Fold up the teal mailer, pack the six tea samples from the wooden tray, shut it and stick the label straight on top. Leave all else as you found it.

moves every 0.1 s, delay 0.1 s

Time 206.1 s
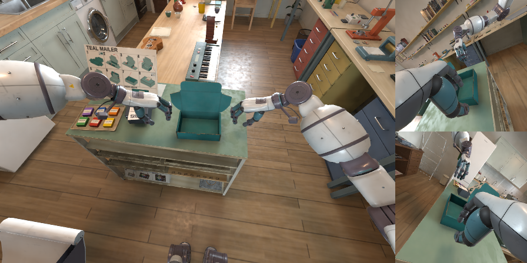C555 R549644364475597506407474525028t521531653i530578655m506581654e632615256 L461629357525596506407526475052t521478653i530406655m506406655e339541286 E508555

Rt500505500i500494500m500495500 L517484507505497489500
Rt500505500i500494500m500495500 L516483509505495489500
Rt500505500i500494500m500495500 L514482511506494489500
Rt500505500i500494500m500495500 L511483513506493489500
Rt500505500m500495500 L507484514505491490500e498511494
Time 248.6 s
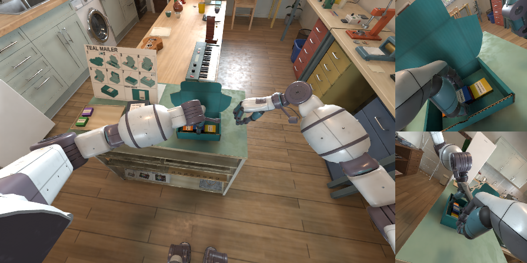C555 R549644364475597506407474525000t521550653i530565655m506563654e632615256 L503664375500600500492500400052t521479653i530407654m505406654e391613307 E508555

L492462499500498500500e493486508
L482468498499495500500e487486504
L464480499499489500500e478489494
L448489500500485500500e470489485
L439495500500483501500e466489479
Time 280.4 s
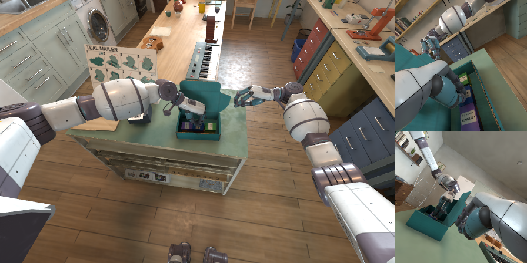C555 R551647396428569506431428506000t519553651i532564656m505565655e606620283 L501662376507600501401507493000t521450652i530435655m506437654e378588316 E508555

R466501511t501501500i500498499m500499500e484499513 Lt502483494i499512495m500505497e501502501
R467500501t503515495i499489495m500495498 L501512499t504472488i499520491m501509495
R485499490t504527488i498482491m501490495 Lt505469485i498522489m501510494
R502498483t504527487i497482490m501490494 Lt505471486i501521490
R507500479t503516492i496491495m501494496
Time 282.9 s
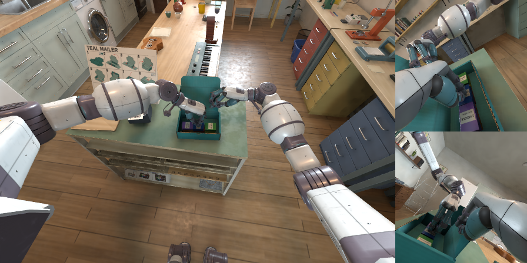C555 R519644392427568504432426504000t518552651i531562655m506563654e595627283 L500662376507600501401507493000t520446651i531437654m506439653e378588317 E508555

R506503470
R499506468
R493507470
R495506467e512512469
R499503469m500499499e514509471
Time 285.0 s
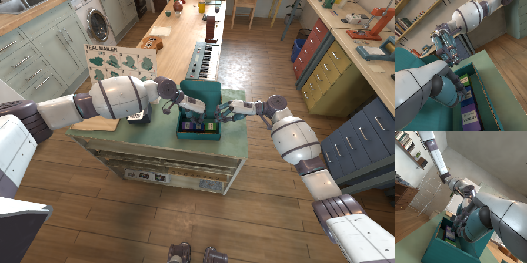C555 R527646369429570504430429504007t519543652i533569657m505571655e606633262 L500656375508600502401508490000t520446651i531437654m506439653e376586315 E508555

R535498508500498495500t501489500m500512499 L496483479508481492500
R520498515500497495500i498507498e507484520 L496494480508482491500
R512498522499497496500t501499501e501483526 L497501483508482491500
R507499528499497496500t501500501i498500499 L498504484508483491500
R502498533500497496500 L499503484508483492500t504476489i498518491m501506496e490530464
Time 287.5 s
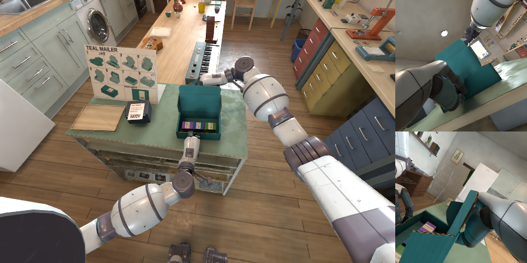C555 R500638396450587498413450495038t522529653i530587654m505587654e586613301 L497667353505567574496574433000t518451650i534433656m505436654e391646239 E508555

R498503478499505501500 Lt503479493i498515493m501506497
R498507479500505501500 Lt505469488i496522489m501509495
R499510479500506501500 Lt504475489i496516491m501508496
R498513481499506500500 Lt503484493i499510495m501505497
R498515485499506499500t505501501 Lt505491496i506508497m501503498
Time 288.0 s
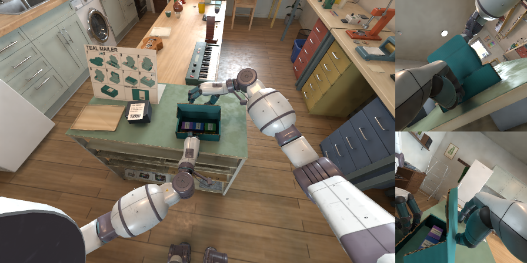C555 R499640385450587503414450505038t517529653i530587654m505587654e595623287 L497667353505567574496574433000t515443648i525438653m503437654e391645238 E508555

R497517489499506494500t506501501 Lt504499499i506503500m501501500
R496519491498505488500t507501501e511495498 Lt501507501i500496502m500498501
R496514495498504487500 L500499489t500509503i500494503m500497502
R497510498498502491500t507498500 L499497472e492497484
R498509498498500493500 L498493461499500500500t500504501i499500500e488495479
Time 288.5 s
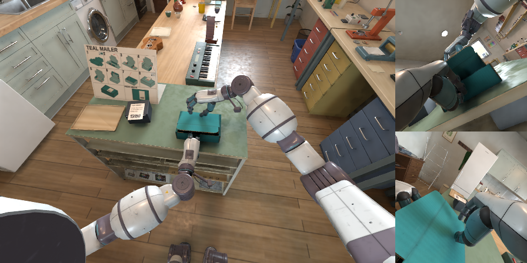C555 R498648381465594506408465514035t522531653i530587654m505587654e600623283 L497667349505567574496574433000t519449649i533434656m504435655e390645237 E508555

R498508498499500492500 L498487460499500500500t502487496i498511495m501505498e489494478
R499507500499500491500t502496501 L498474475496500501500t504474489i498519490m501509495e493496488
R499511500498500491500t500496501 L500462495493500501500t505471487i498519490m502511494e498499504
R499509501499500494500t500495501 L501468505494500500500t504480491i497512494m501507496e502501510
Rt499494501 L501485504497500500500t502493497i498502499m502504498e502501506
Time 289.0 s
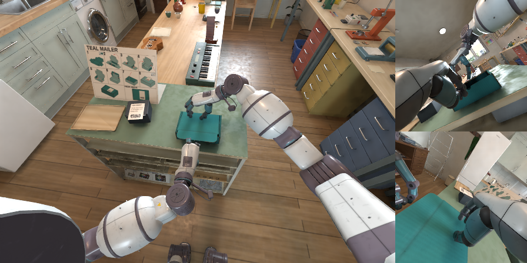C555 R498652380479598503403479515035t525531653i530587654m505587654e600620288 L496654337505572570495570428000t518438646i531443651m504437654e386643230 E508555

Rt498495501 Lt502500500i502501501m502503499e501501501
R501500500500500500500t497495501 Lt499508502i499494503m501501500
Rt497495501 Lt498514504i499492504m500499501
Rt497496500 Li501492503
Rt497497500 Lt498512504
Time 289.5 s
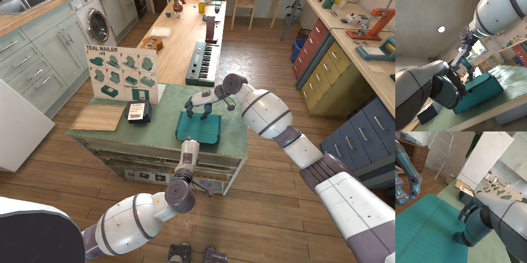C555 R498652380481598503403481515038t523528654i530587654m505587654e599619289 L496653337505573568495568427000t519440646i532441654m504436654e386643232 E508555

R500502501500500499500 L500497504499500500500t498512503i502493502
R499505501499500495500t497498500 L500487513495499500500i502493502
R498508502499500493500t497498500 L501482523492499500500i503492502
R498509503499500492500 L502495534491500501500m500498501e510502534
R499509502499500494500 L502511535492500501500e507500531
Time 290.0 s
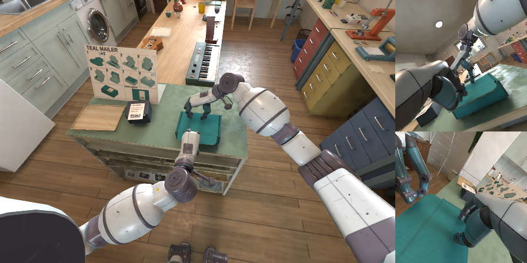C555 R498654381488599501402488515039t521528653i530587654m505587654e598618291 L496648344504578562496562422000t518442646i533442654m504437654e389645237 E508555

R499510501t498499500 L500519520498500500500e503500510
R500512500 L500523502505500499500t501502501i500496501m501501499e498501489
Rt496499500 L500523496509500499500t503486496i499505497m501505497e497502481
R500512500 L500521498511501500500t505475491i498514493m501509495
R500512502t498499501 L500519503511501500500t506476491i497517492m501512494
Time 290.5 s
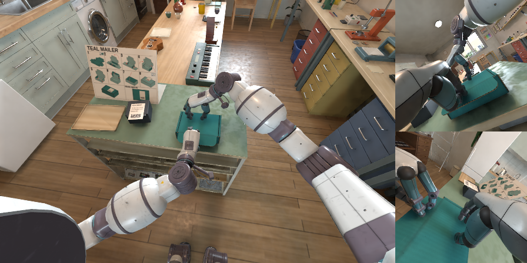C555 R498655382494600501401494516038t520529653i530587654m505587654e597616295 L497657351504575566496566425000t517444647i533442653m505435655e390645242 E508555

Rt499499501 L500520505509500499500t506477491i496512493m502512494
L499518506507500500500
R500512503500499502500t499498501 L498517508504500501500t509480491i502512493
Rt500498501 L499516510501500500500t510480491i503512493
L499516511
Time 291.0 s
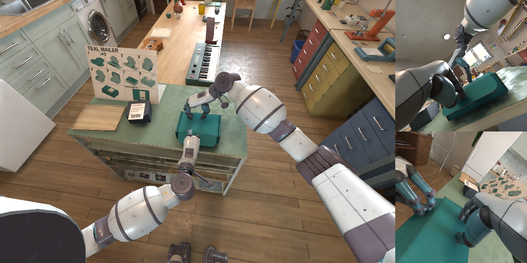C555 R498655382495600501401495515037t520529653i530587654m505587654e597616295 L497660352505563577496577437000t514439647i527445651m503433655e391646237 E508555

Rt501498501 Lt511480492
L499515510498500501500t510481491i503512494
Lt509487495i504507497m503511496
Lt507494498i505503500m502509498
Rt501497501 Lt506501501i505499502m502506499
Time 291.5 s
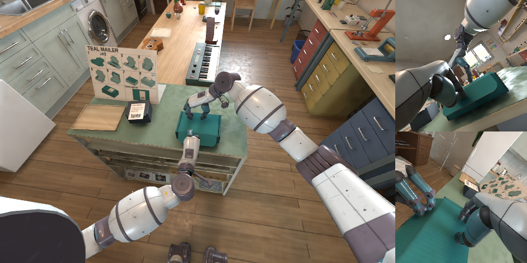C555 R498655382495600501401495515037t520529653i530587654m505587654e597616296 L497660351505563578497578437000t515438647i530445651m504432655e391646237 E508555

Lt502509502i501492503m501504500
Rt502498501 Lt501511503i501490504m500502501
L500512511496500500500i502490504
L500507509492500501500t501509503
L499501502492500501500i503490503
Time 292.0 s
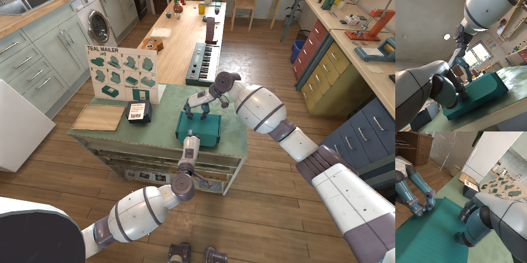C555 R498655382495600501401494515037t521529653i530587654m505587654e597616295 L497660351505565576496576436000t516442647i531444653m504432655e391646237 E508555

L498492485500500500500t501508502e493497489
R500508501 L498483472510500499500t502503501i501497501m501503499e489495479
R500493500 L498472472520500498500t504489497i499506498m501507497e490495481
R500481504499500502500t498497500 L498466483526500498500t506475490i498514493m502511494
R500478516494501502500t499498500 L499465499529501499500t506472488i497517491m502511494
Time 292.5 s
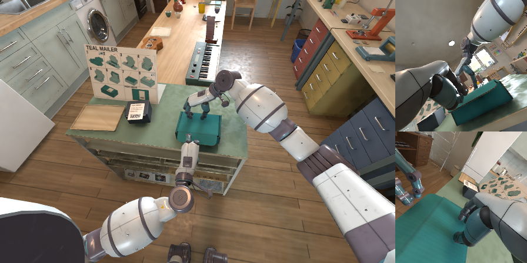C555 R498652381494600500401494515038t522528654i530587654m505587654e597615294 L495649340505552585497585448000t518445649i533441654m504436655e387644229 E508555

R501488528489501502500t499499500 L501472508526501499500i495513492
R500503535485501501500t499501499 L501486507515501499500t505479490i496509494m502511494
R501510538484502500500t499502499 Lt507480491i502512494m502512494
R500512537484502500500 L500501499501500500500t508487494i505507497m502510495
R500515531487501499500t500501500 Lt506493497i505503500m501507497
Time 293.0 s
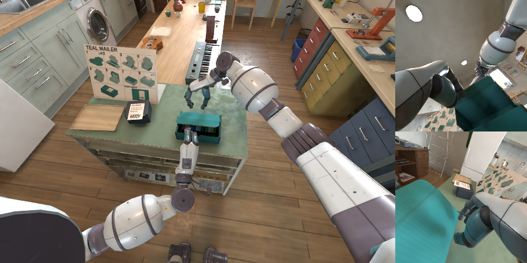C555 R499649396492597477402496519038t521528653i530587654m505587654e584606307 L495637342506525597498597475000t514440647i527444651m504433655e386643232 E508555

R500520525489501499500 Lt505500500i506498502m501504499
R501529513493501499500 Lt501508502i501492504m500502500
R500537500 Lt500511502i501491503m501500500
R500535491 L500502499t500510502
R500522487
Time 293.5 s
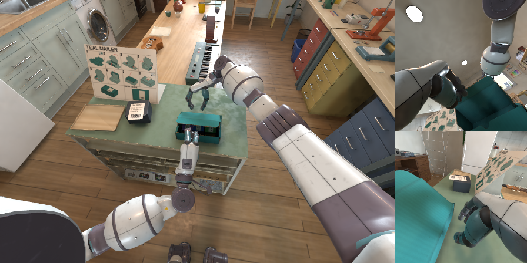C555 R499663403492592462402499520037t521529653i530587654m505587654e564597318 L496638342506524597498597476000t517442647i532442653m504434655e387643233 E508555

R500511490
Lt500506502i503492502
hold
Lt501501500i502495501m500502499
Lt503487496i500504498m501506497
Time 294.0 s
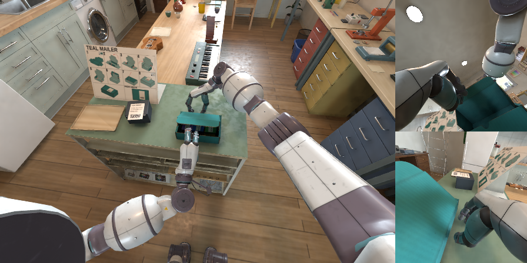C555 R498667400492593463402500520037t521529653i530587654m505587654e566602315 L495637342506524597498597476000t516449649i533441654m505434655e386643233 E508555

Lt505474490i499512494m501510495
R500501499 Lt506472488i497514492m501511495
R500501498 L500501499t504482492i498504497m501508496
Lt503491496i500498500m501506497
Lt504499499i505496502m502504498
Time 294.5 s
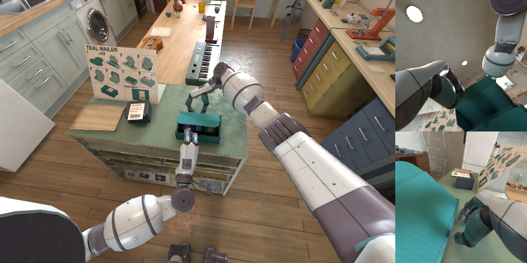C555 R498667400492593463402500520037t521529653i530587654m505587654e566602315 L495638342506524597498597476000t515441647i530446651m503434655e386643233 E508555

Lt501507502i503491504m501501500
Lt500509503i502490504
R500501499499501500500 L499498501500501500500i502491503
R502500497499503500500 L497488504500503500500
R504500494500504500500e517507492 L495481509500505500500t500495498i499504499m500503499
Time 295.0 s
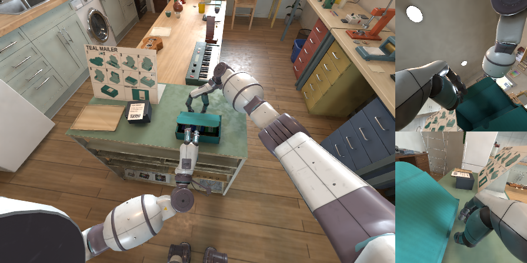C555 R498667400492592463402500521037t521529653i530587654m505587654e566602315 L495637342507524597498597476000t517449650i534436655m504435655e386643233 E508555

R505500493500504500500 L496486512500505500500t503481492i497513494m501507496
R504500494500504500500 L499495513t504471487i496521490m501511494
L500501513t503478490i497514493m501509495
L501504510t503488495i500507497m501506497
R500500500 L500510502t504495498i504503499m502504498
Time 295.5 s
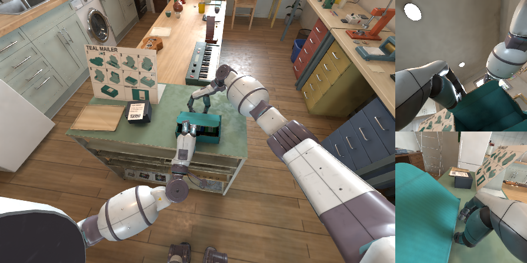C555 R500666397490593464404500527037t521529653i530587654m505587654e574606311 L494632349512524596497597476000t516441647i532444652m502435655e382641238 E508555

L499516496t500504501i499494503m502503500
L499519495t499510503i500490504m501500501
L500519498
L500519501t501506502i500494502m501501499e501501503
Rt502499500 L500520503t503495499i499505498m501506497
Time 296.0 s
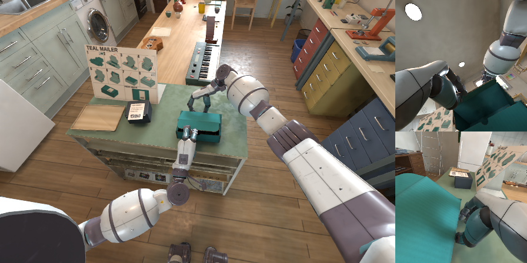C555 R500666398490593464404500527037t520530653i530587654m505587654e574606311 L494640347513524596497597476000t516446649i533439654m504434656e383641237 E508555

Rt503499500 L500519505t503496500i499503499m501505498
L500518507t503499502i499501500m501503499
L500516510m501502499
Rt504499501i501499500 L501516512t503499501i498500500
L501514513m501503498
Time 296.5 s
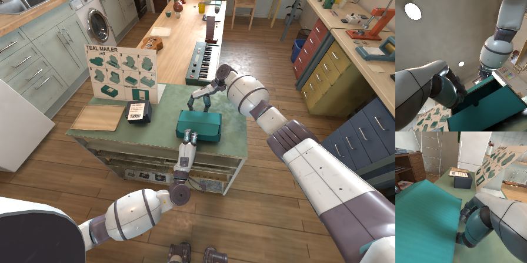C555 R500666398490593464404500527037t520530653i529587654m505587654e574606311 L495649349513524596497597476000t517447651i532439654m505436655e384642239 E508555

Rt505499501 L501511512496500500500t504498500
L500504509487500501500i499501499m501501499
L500498506479500503500
L501496505476500503500t504497500i499502498m500502499e498499493
L501497506479500502500t504496500i499503498e500500501
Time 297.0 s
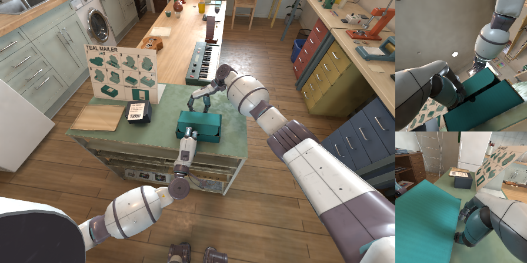C555 R500666397490593464404500527037t521529653i530587654m505587654e574606311 L495653353511545589494589456000t518447651i530438654m506435655e385643238 E508555

L501500507485500502500i499504498
Rt504499500i500500501 L501504506490500502500t505495499m501504498
L500506504492500501500t505494499i500506498
L500507501492500501500t505493498
L500507500492500501500t505497499i500504498m500503498
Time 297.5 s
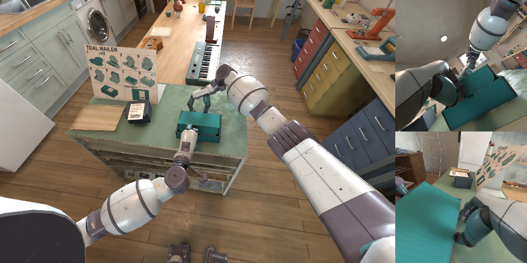C555 R500666397490593464404500527038t521529653i530587655m505587654e574606311 L495655355510565575492576436000t518445651i530437654m506435655e386643239 E508555

Rt504500500 L500503498493500500500t503503501i500501500m500501500
L499490491495500500500i500501500
Ri500500499 L499476487496500501500i501500500m500501499e494495504
Rt501501500 L500466492494500501500t503502500e496496513
R500500500t500501500 L502466504491500501500e503498525
